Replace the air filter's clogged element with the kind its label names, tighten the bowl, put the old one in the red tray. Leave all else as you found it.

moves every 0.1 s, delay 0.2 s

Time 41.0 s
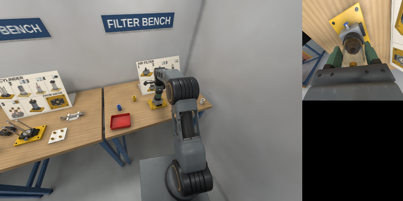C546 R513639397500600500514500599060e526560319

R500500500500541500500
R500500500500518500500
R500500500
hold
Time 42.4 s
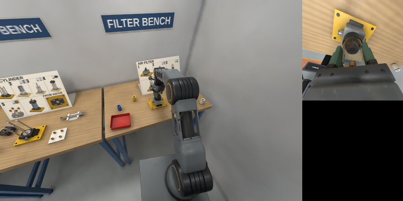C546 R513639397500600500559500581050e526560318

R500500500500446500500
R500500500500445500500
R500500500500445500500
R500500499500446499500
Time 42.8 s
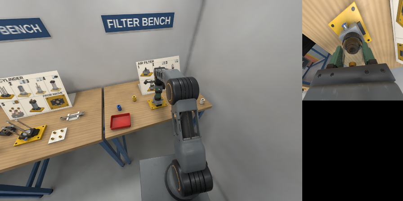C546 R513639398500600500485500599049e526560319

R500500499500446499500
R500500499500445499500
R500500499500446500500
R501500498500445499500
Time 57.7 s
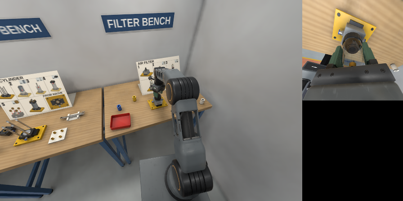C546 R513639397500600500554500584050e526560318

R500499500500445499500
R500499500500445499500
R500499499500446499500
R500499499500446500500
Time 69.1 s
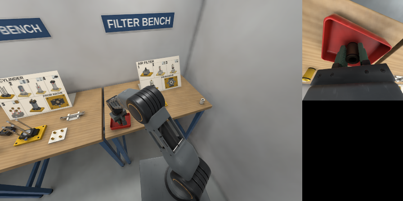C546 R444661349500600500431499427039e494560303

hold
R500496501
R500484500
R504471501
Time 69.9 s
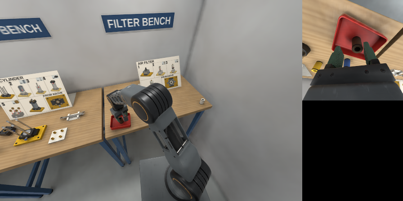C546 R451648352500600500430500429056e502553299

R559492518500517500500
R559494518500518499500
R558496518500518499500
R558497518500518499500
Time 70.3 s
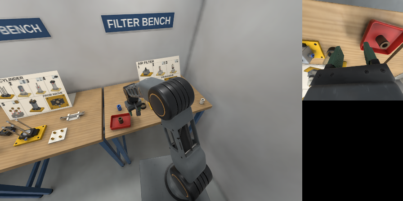C546 R476643359499600500415500448056e514547298

R560498518500518500500
R560498518500518500500
R560499518500518499500
R560500518500519499500
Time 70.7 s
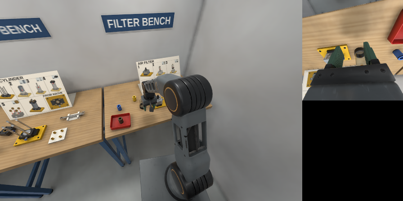C546 R501641367499600500404499472056e524546298

R559500518500518500500
R559501518500518500500
R560501519500518499500
R559501519500518499500
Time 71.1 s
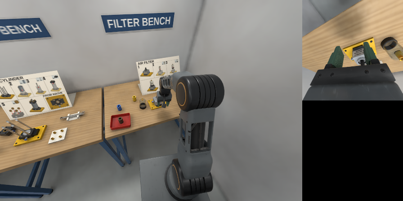C546 R524641373499600500400499496056e530546300

R560502518500518499500
R560503518500518499500
R559503518500518499500
R559503518500518500500
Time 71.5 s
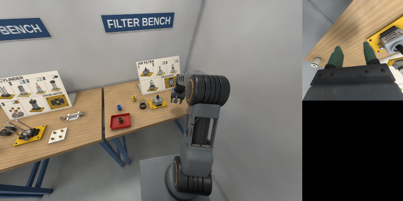C546 R549642381499600500403499523056e539549306

R559504519500515500500
R560505519500512499500
R559506518500507499500
R559506518
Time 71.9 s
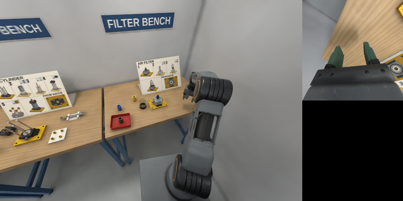C546 R575643389499600500411499545056e550557314

R559508518
R555510517
R542512513
R528511509
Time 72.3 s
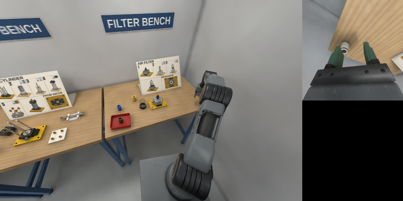C546 R603646397499600500413500549056e566575324

R513507505
hold
hold
hold
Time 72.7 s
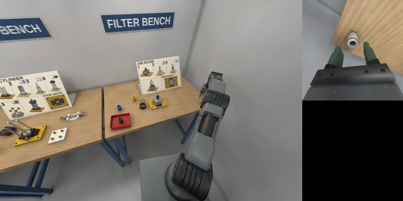C546 R610650399500600500413500549056e570583326

R499509499
R498517497
R498522497
R499522498
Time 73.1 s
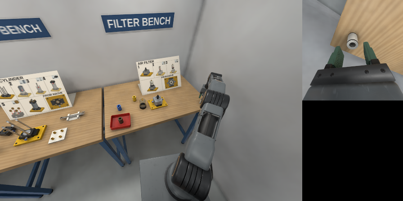C546 R610653399500600500413500549056e570583326

R499520499
R500514500
R500507500
hold
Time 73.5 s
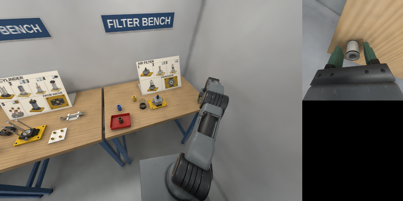C546 R609661398500600500413500549056e570585327

hold
R500500500500500500460
R500500500500500500460
R500500500500500500460
R499499500500500500460
R499499500500500500460
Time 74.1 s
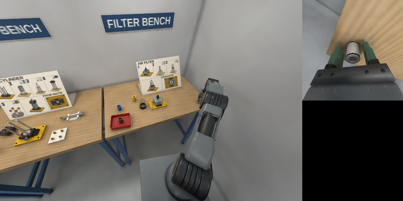C546 R609662398500600500413500549046e570586327

R500500500
hold
hold
R500498500
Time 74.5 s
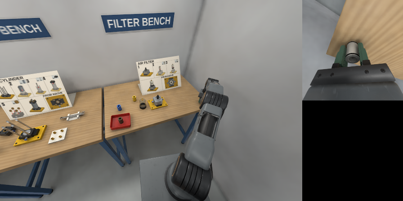C546 R609662398500600500413500549030e570585327

R500487500
R498473500500499500500
R488460499500496500500
R476453499500494500500
R464456499500491500500
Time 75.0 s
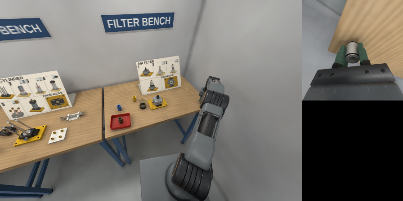C546 R608654398500600500412500547030e568580325

R454464500500488500500
R448473500500487500500
R445478499500488500500
R443483499499488501500
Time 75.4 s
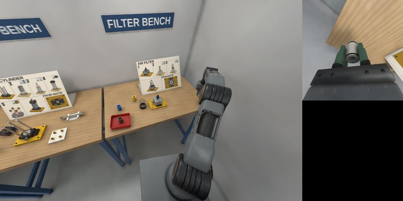C546 R595638398500600501407500536030e561569322

R443487500499488501500
R442490501500488500500
R440492500500487500500
R440494499500487501500
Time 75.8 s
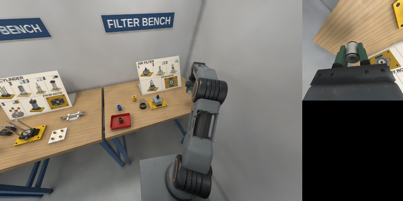C546 R567630398500600500401500516030e547559317

R441497500500488501500
R442500500500488500500
R441502500500488500500
R442505499500490501500
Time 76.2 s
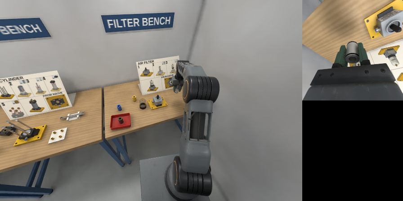C546 R542628398500600500400500497030e536556315

R446509499500493501500
R458513500500496500500
R474514501
R488509500
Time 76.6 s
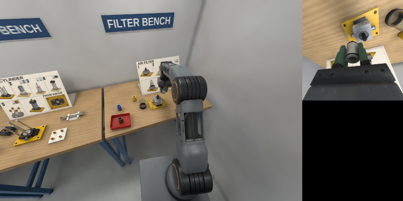C546 R520630398500600500401500485030e529557316

R496503500500500501500
hold
hold
hold
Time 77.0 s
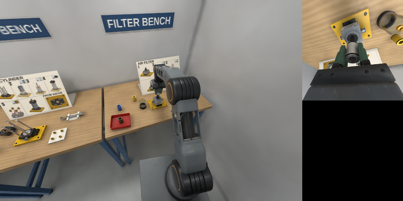C546 R512634398500600500401500484030e526558317

hold
R501505500
R500510500
R500513500
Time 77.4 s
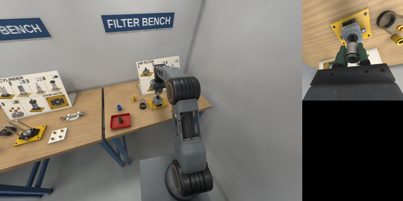C546 R513634398500600500401500484030e526559317

R500515500
R500518501
R500520500
R500517500
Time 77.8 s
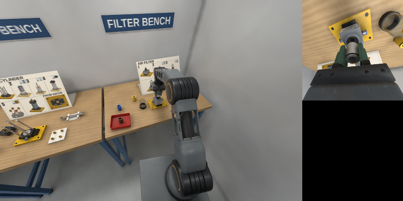C546 R513641398500600500401500484030e526560319

R500511500
R501505500
hold
hold
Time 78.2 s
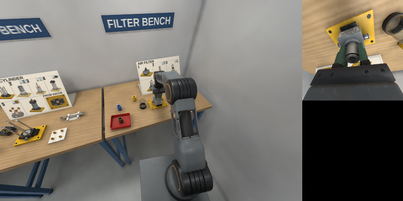C546 R513646398500600500401500484030e526562321

R500501500500500500540
R500501500500500500540
R500501500500500500540
R500501500500500500540
R500500500500500500540
hold
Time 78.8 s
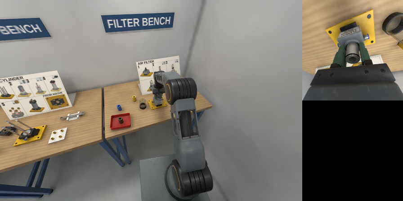C546 R513647398500600500401500484045e526562321

hold
hold
hold
hold
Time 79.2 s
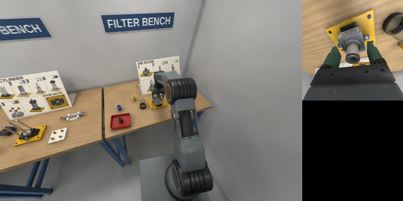C546 R513646398500600500401500484076e526562321

R500493500500497500500
R500480500500493500500
R494470498500482500500
R482468494500464500500
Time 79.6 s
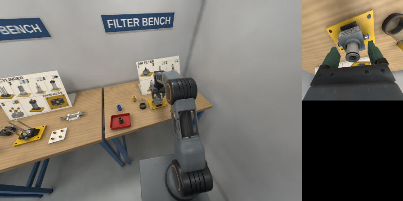C546 R513643398500600500402500479076e526561320

R469476490500453500500
R458487487500449500500
R454498485500449499500
R453505485500449499500
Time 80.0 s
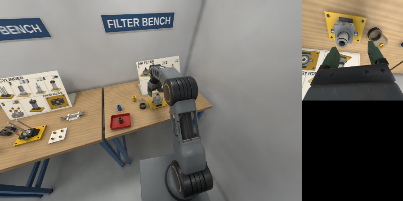C546 R503633395499600500427500432076e524558316

R458510487500454500500
R469513490500463501500
R483511494500477501500
R493506498500490500500
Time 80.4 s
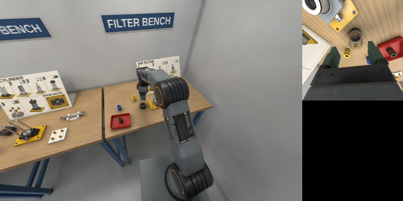C546 R484635389500600500489500401076e516558314

hold
hold
hold
hold
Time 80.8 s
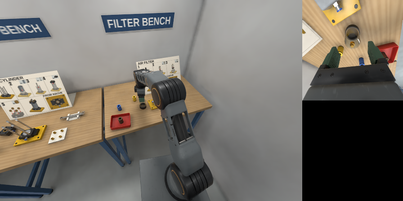C546 R481638388500600500504500400076e513559314

R501512500
R501524500
R501532501
R500533501
R500528500
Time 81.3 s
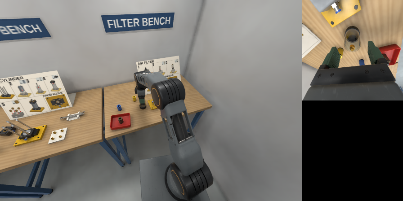C546 R482644388500600500504500400076e513562317

R500519500
R500509500
hold
hold
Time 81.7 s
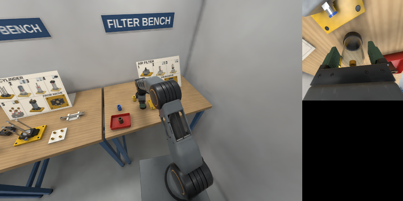C546 R482655388500600500503500400076e512565319

R500499500500500500460
R500499500500500500460
R500499500500500500460
R500500500
hold
R500500500500500500460
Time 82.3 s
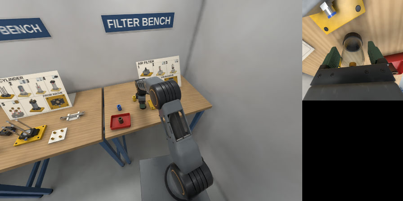C546 R482655388500600500503500400068e512565319

R500500500500500500460
R500500500500500500460
R500497500500499500490
R500484500500497500490
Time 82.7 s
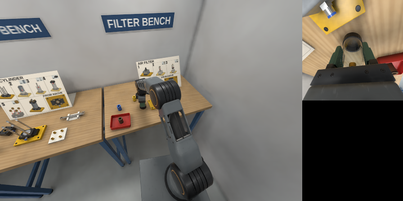C546 R482655388500600500503500400050e511565319

R502468500500492500490
R508453501500479500500
R516445504500466500500
R528447509500461500500
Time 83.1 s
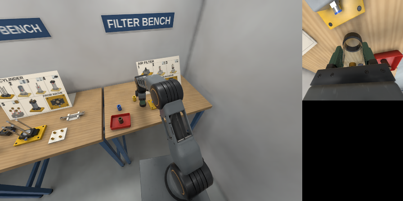C546 R483643388500600500520500402050e514560316

R541454512500459500500
R551469515500458500500
R554483517500462499500
R544499514500475499500
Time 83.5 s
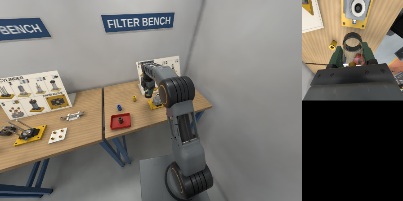C546 R499623393499600500572500430050e522556313

R529510509500488500500
R514510504
hold
hold
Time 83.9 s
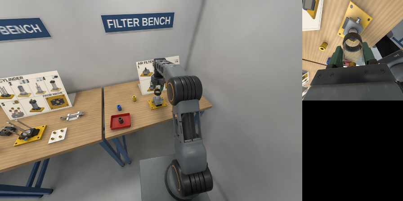C546 R512625397499600499586500450050e526557315

hold
hold
R500512501
R500524501
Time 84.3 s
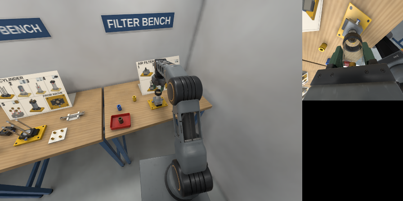C546 R513625397500600500586500450050e527557315

R500528501
R500523500
R500517499
R500511500500504500500
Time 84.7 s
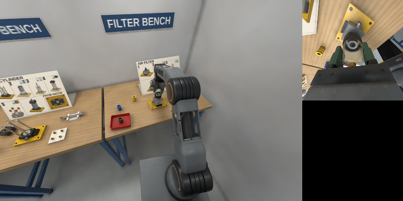C546 R513636398500600500586500450050e526559318

R500505500500523500500
R501502500500543500500
R501502500500552500500
R501502500500554500500
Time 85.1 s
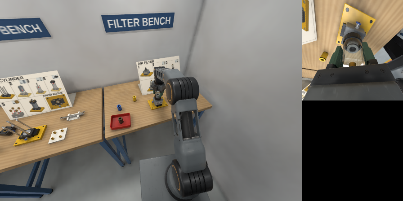C546 R513638398500600500565500424050e526560319

R501502500500555500500
R501502499500556500500
R501502499500556500500
R501502499500555500500
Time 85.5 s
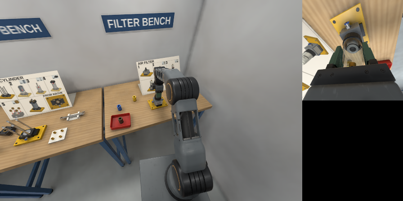C546 R513638398500600500490500400050e526560318

R501502499500555501500
R501502499500555501500
R501502499500556500500
R501502499500555500500
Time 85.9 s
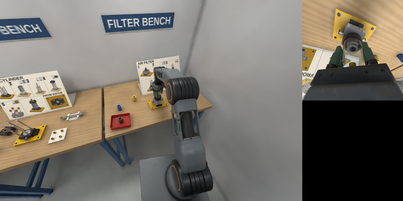C546 R513638398500600500421500439050e526559318

R501502499500555500500
R501502499500555501500
R501502499500555501500
R501502499500555501500
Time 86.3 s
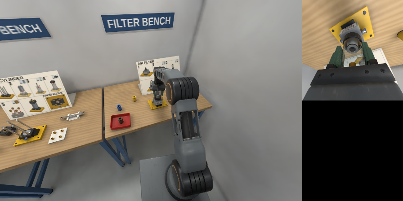C546 R513638398500600500400500506050e526559318

R501502499500556501500
R501502499500555501500
R501502499500555501500
R501501500500555501500
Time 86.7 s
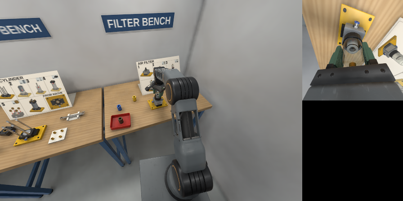C546 R513638398501600500444501583050e526560318

R501501500501555501500
R501501500501555501500
R501501500501555501500
R501501500501551501500
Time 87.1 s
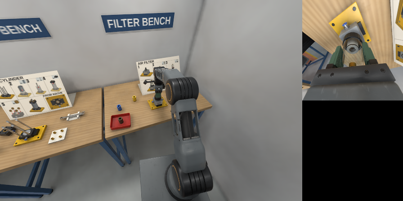C546 R513638398501600499522501598050e526560319

R501501500501532500500
R501501500501512500500
hold
hold
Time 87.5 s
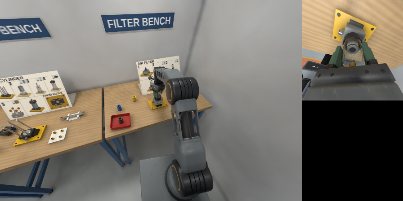C546 R513638398500600499565500576050e526560319

R500500500500500500500
hold
hold
hold
R500500500500500500514
R500500500500500500510
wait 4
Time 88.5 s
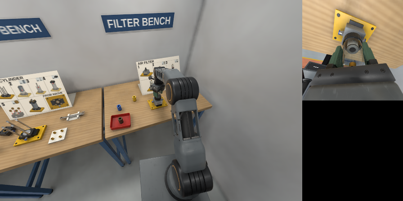C546 R513638398500600499566500576056e526560319

R500500500500499500500
R501500500500482500500
R501501500501460500500
R501501500501448500500
